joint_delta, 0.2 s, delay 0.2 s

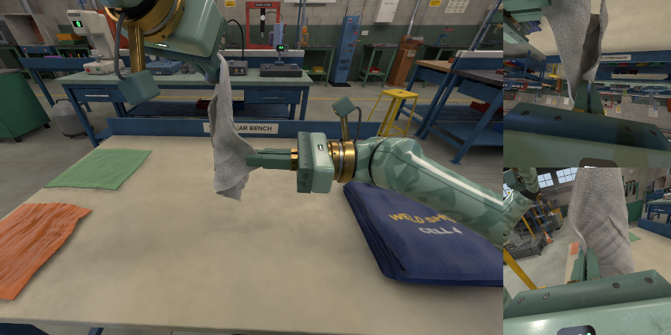R joints 76 46 -59 118 122 -31 -26, 489 -4 1099, 16 98 -6, 99 -16 2, 3. L joints 137 33 -84 109 107 -90 -98, 544 60 1222, 74 -28 -61, 41 91 9, 3. Torso joints 237. Base. Head 0 36. Camera 198 0 1287, 81 0 -58, 0 -100 0

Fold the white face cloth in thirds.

R623529459478552351606497 L508496498467594456419498 B500500500
